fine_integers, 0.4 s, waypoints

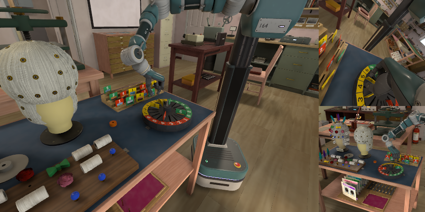R 261 -493 93, -2 5 -100, -57 82 5, 11, tips 15 27 124, 16 62 126, 7 44 69, -10 41 61, -22 39 56. Base. Camera 943 -396 414, -86 -9 -50, -13 99 4
26145,-49306,9283,9421,-29949,-828,1058,1484,2744,12438,1553,6175,12567,666,4430,6859,-985,4116,6103,-2193,3941,5570,0,0,0

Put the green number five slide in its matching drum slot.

24968,-56343,10685,16481,-26427,-907,637,1485,3104,12439,1549,6158,12507,666,4429,7048,-984,4120,6426,-2116,3938,5852,-7,-10,1
